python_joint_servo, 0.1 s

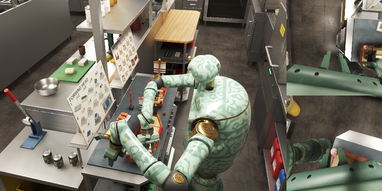R joints 90 -2 -100 94 114 -68 -9, 312 158 993, -20 35 -91, 86 51 0, 22. L joints 114 80 -89 113 132 -113 61, 424 399 1177, 25 -5 -97, -18 -98 0, 24. Torso joints 385. Base. Camera 69 1137 2081, 22 -79 -57, -97 -26 -2
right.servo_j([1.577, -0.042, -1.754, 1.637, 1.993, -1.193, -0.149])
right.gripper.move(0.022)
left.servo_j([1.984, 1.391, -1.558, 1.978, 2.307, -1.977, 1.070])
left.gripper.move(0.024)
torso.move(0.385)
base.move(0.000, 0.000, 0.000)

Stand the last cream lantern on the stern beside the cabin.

right.servo_j([1.565, -0.045, -1.760, 1.632, 1.980, -1.186, -0.152])
right.gripper.move(0.000)
left.servo_j([1.984, 1.392, -1.558, 1.978, 2.307, -1.977, 1.069])
